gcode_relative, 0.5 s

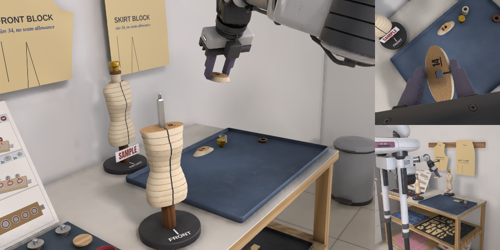R 695 174 1050, 52 -17 -84, -31 -95 0, 38. Base. Camera 25 831 1213, 74 -61 -30, -65 -76 -5

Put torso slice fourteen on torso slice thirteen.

G91 G1 X-17.3 Y51.1 Z26.2 A-0.2 B-0.2 C-21.1 S35.7
